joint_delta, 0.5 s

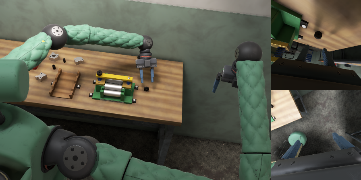R joints -57 84 84 109 96 -116 15, 510 -715 385, 0 0 -100, 0 -100 0, 110. L joints 93 -13 -120 49 158 -82 67, 755 -346 78, -65 -28 -71, 39 -92 0, 46. Torso joints 698. Base. Camera -305 -482 1228, 64 12 -76, 25 -97 6

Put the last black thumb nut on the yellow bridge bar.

R500500499500500501500500 L452503544479430493510500 B500500500
